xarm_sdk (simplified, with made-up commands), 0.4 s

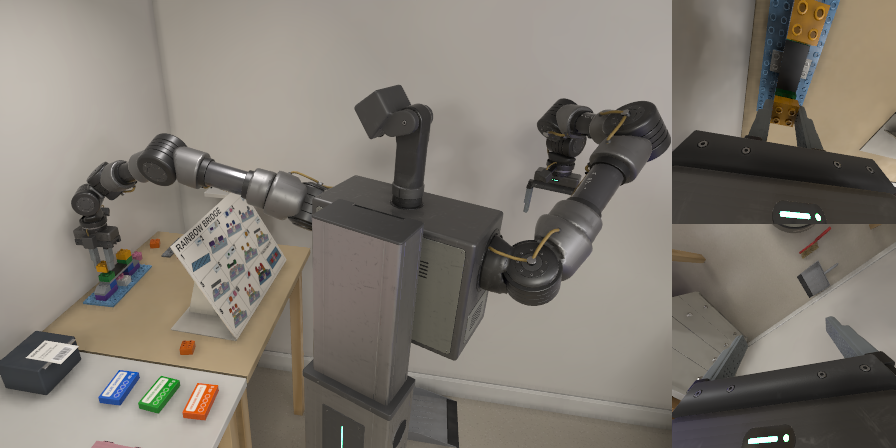R 562 -205 277, 0 0 -100, 0 100 0, 110. L -165 844 101, 0 0 -100, 43 -90 0, 31. Base. Camera -767 -365 833, 75 49 -45, 56 -83 1
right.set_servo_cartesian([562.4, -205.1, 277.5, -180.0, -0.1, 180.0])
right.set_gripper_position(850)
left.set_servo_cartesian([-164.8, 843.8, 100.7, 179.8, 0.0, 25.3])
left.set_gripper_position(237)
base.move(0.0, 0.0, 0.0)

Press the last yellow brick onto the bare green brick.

right.set_servo_cartesian([562.6, -205.1, 277.4, -180.0, -0.1, 180.0])
left.set_servo_cartesian([-164.6, 844.0, 94.8, 179.8, 0.0, 25.3])
left.set_gripper_position(1)
